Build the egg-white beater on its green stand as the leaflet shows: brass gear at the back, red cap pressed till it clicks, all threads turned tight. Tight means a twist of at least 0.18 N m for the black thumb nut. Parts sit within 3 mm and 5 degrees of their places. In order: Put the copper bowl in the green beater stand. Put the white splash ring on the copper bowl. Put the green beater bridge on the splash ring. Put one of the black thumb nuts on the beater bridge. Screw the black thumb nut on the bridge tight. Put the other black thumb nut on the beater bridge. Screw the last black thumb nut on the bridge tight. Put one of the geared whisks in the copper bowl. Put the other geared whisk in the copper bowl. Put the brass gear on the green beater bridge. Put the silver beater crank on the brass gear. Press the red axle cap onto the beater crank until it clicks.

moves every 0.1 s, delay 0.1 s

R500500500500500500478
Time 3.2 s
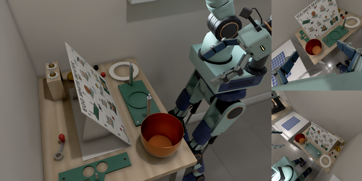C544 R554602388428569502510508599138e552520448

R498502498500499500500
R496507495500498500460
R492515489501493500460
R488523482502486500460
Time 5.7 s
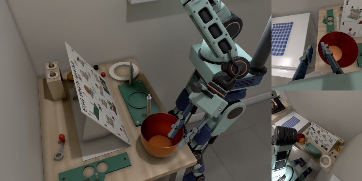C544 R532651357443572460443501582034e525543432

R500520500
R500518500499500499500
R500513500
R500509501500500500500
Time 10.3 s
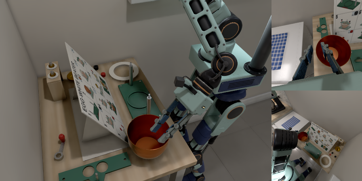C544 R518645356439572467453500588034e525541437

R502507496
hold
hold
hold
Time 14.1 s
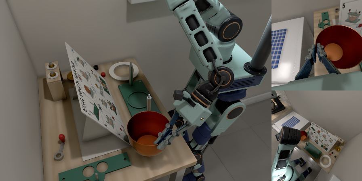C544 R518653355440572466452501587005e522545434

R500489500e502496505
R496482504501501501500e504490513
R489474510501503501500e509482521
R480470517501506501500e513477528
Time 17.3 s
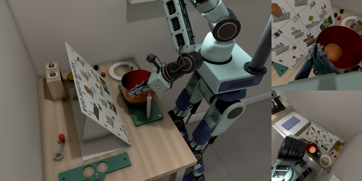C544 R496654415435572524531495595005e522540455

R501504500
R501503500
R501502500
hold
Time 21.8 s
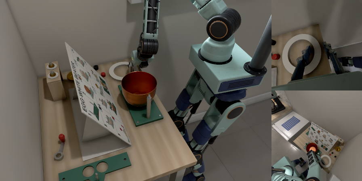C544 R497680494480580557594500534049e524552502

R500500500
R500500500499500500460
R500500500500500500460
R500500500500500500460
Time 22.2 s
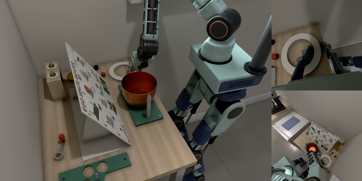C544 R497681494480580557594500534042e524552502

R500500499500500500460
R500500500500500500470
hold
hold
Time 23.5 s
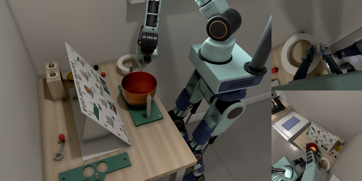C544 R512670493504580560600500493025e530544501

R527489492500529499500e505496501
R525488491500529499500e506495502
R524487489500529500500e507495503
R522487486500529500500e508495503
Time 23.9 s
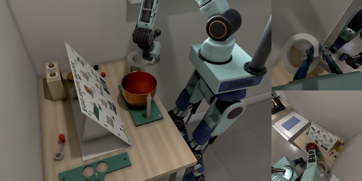C544 R524664489529580552587500451025e533542502

R521487484500529500500e509494503
R519486482500529499500e510494503
R516485480500528499500e511493503
R514485479500528500500e512493503
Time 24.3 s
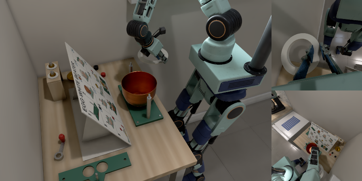C544 R532658481549580535559500419025e538539503

R512485478500529500500
R509486477500529500500
R505486476500528499500
R502486476500528499500e513494503
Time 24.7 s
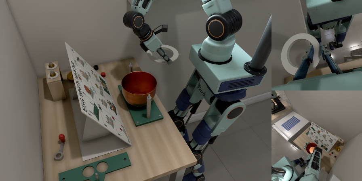C544 R536652471559580512520500402025e543535503

R499487475500529500500e514494504
R496488476500529500500
R492488475500529500500
R489489476499528500500
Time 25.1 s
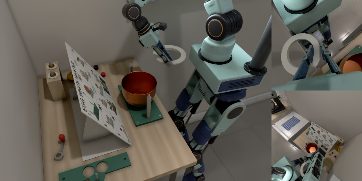C544 R534646461559580486477500403025e549532503

R486490477499528500500
R483491478500528500500e512495501
R480492479500529500500
R478493480500529500500
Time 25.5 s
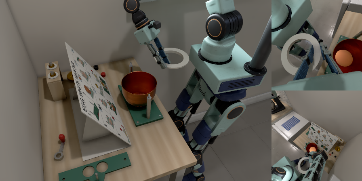C544 R527642451548580463439500421025e555529503

R477495482500529500500
R475496484500529500500
R474497486500528500500e511495498
R473498488500528500500
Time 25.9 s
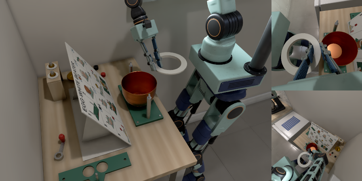C544 R516640444528580446411500454025e559526501

R474500491500528501500
R474501494500529501500
R474502496500529500500
R474504499500528500500
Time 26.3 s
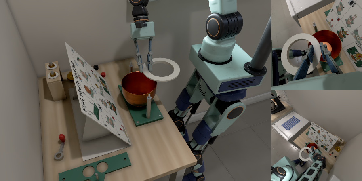C544 R504640441503579439400500495025e563523498

R473505501500528500500e507497498
R473506503500528500500e505498500
R474508505500527501500e502499501
R475509507501525501500e499501503
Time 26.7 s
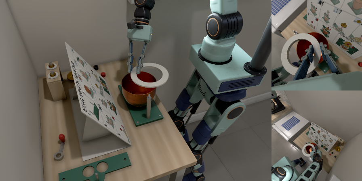C544 R493643442478579443407500537025e565522497

R482508506501518500500e497503504
R489507504500511500500e497503504
Re498502503
R499501501500501500500
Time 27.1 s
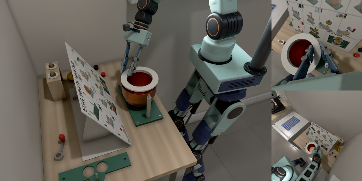C544 R487646444467579449416500554025e564524499

hold
hold
R500501500
R500504499
R500506499
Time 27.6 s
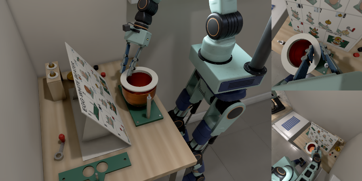C544 R487647444467579449416500554025e563524500

R500507500
R500506500500500500500
R500506500
R500504500
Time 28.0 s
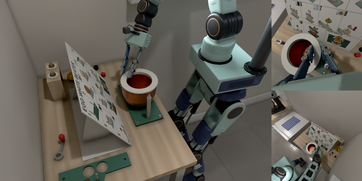C544 R487650444467579449416500554025e561526502

R500503500
hold
hold
R500500500500500500513
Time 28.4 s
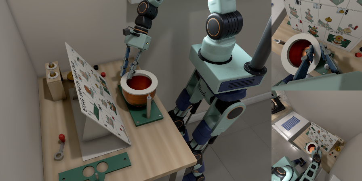C544 R487651444467580449416500554025e560527503

hold
hold
hold
hold
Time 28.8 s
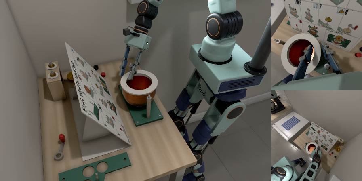C544 R487651444467580449416500554038e560527503

hold
R500494500
R500487498
R501483492
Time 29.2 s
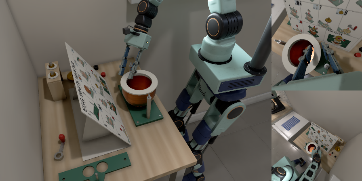C544 R487648444467580449416500554038e562525500

R501483483
R501485469
R501489456500500500497
R502493450500500500497
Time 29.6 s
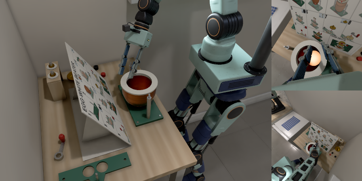C544 R487641431467580449416500554037e564520490

R503496447
R503498449
R503499448
R503501448
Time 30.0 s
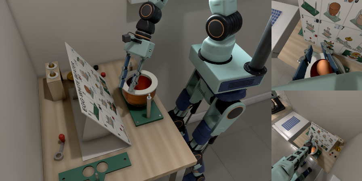C544 R488640408467580449416500554035e557519481

R502503448
R502504448
R502505449
R501507449
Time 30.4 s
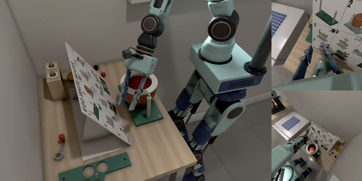C544 R490642385468580449416500554035e548521468

R498509449
R495511449
R492512451500502500500
R485515454500506500500e485517455
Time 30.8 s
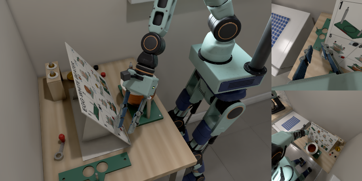C544 R488647363467580450416500555035e540526449

R478517457499509501500e485520456
R471519463499511501500e486523457
R466520466500512500500e487526458
R464521472500512500500e487528464
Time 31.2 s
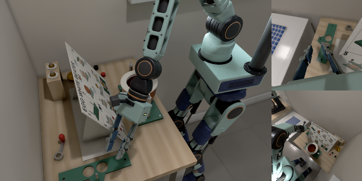C544 R477656346460580455425501566035e535535430

R466519477500511501500
R474513484500507501500
R483507490
R490502496499501500500
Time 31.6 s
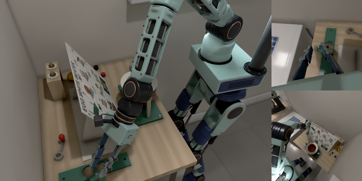C544 R467663339456580460433500574035e530545421

R495500499
hold
hold
R500503500
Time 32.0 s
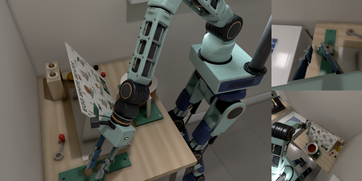C544 R465663338456580459433501574035e529545421

R500508500
R500515500500501501500
R499519500
R499520500
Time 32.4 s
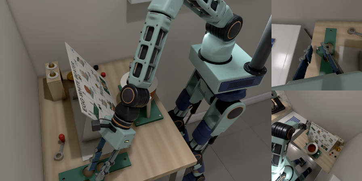C544 R466668338455579459433500575035e528548418

R499519500
R499516500
R500513500
R500509500
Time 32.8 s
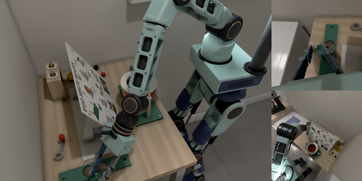C544 R465676338455579460434500575035e524554418

R500506500
hold
R500501500
hold
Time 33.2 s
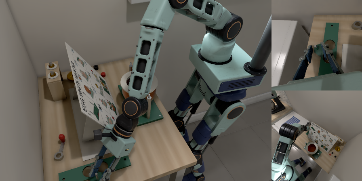C544 R465677338455579459434500575035e523555418

R500500500500500500465
hold
hold
hold
hold
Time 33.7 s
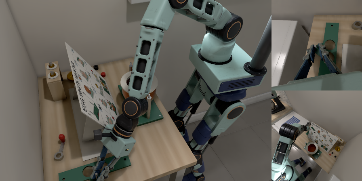C544 R465677338455579459434500575007e523555418

hold
hold
hold
R500493500
R500484500
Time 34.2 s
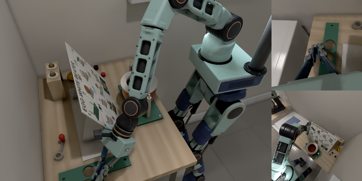C544 R465677338455579459434500575007e523554418

R501469499
R503457499
R505450498501500501500
R507448497
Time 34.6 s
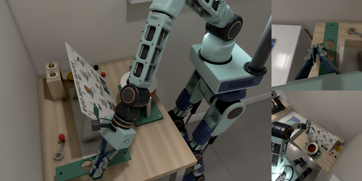C544 R466660338455579459434500575007e532543420

R509447497
R510446498
R511446499
R511446500
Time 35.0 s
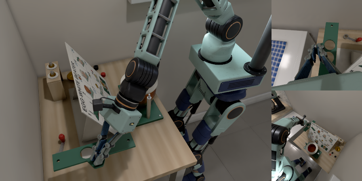C544 R471637337455580460434500575007e536534432

R511448504500502500500
R511447508500505500500
R510449516500510500500
R509452524501516500500
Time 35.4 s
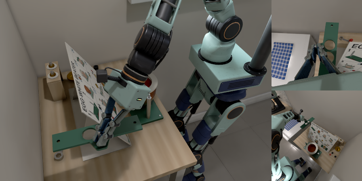C544 R475615340452580463440501580007e544526440

R506460534501522501500
R505470542500526501500
R504482549500527500500
R503492554501527500500
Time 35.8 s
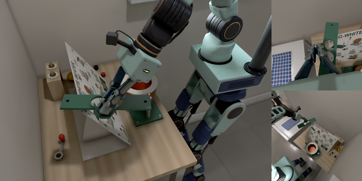C544 R478602358442580482472501596007e558518444

R503503554501526501500
R505511553501525501500
R507517552501524500500
R507521552501523500500
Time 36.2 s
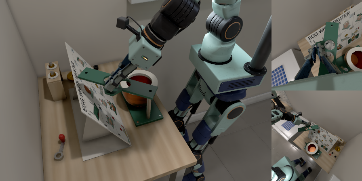C544 R480606380439579504508501600007e565516446

R508524549501522500500
R510526548501522500500
R511525546501521500500
R512526547501522499500
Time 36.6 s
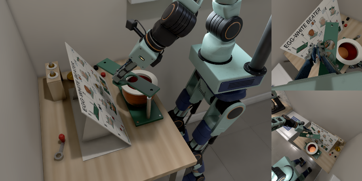C544 R484617401443579523539501592007e566515447

R512526546501523499500
R512526544500523499500
R512526542500521500500
R510524537501517500500
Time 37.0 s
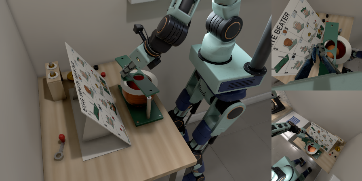C544 R490629420454579540567501574007e562517446

R506519526501510500500
R503513514500504499500
R502506506
hold
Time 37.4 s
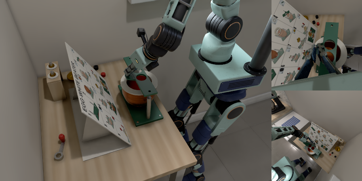C544 R491635428459579545574501567007e560518445

R500499500501500500500
hold
hold
R500502499499500498500
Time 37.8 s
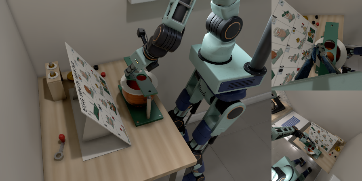C544 R491635428459579545574500567007e559518445

R500504500
R499505500499501498500
R500506500499501498500
R500506500
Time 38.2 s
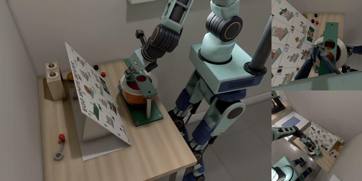C544 R491638428461581544575499566007e558518445

R500506500500500499500
R501506500
R500507500
R500507500
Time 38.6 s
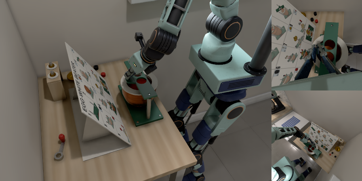C544 R491641428462581544575499566007e555519444

R500506500
R501505500
R501503500
hold
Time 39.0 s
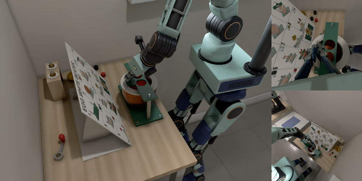C544 R491643428462581544575499566007e554520443

hold
R500501500500500500518
hold
hold
hold
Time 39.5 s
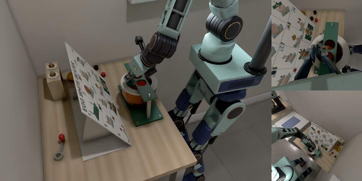C544 R491643428462581544575499566023e554520443

hold
hold
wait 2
R500493500
R500485500
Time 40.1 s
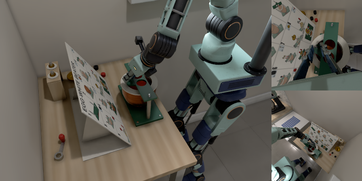C544 R491642428462581544575499566025e554520443

R500476500
R499471501
R496475504
R491484510500499500503
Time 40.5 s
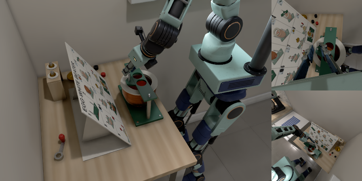C544 R490631429462581544575499567025e562517447

R483499520500497499500
R477511530499496499505
R474518537499496500500
R474520539499496500500
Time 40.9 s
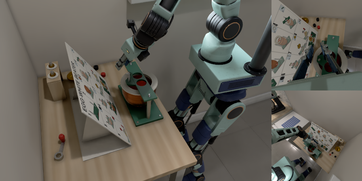C544 R481634441461582541571499570030e560517450

R474521540499495500500
R474522541499496500500
R476522540500497500500
R475523540500496500503
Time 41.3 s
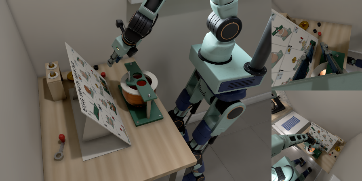C544 R470644458459583539567499574030e552519454

R475523539499496500500
R475524539499497500500e472513514
R475526538499497500500
R474527537499496500500
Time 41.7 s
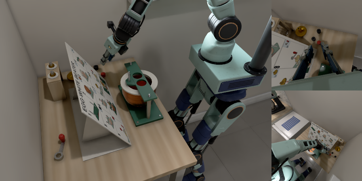C544 R459655475458584536564499577033e540525460

R475528536500496500500
R474528535500496501500
R475527531499495501500
R476525527498495500500
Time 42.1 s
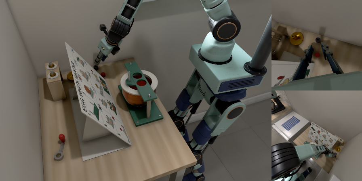C544 R449667491456584532558499581033e528534465

R482519519499496500500
R488512511500496500500
R493505504
hold
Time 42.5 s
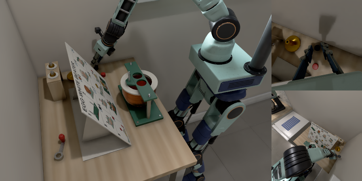C544 R443673496456585529554499584033e522540469

hold
hold
R500505500
R500510500
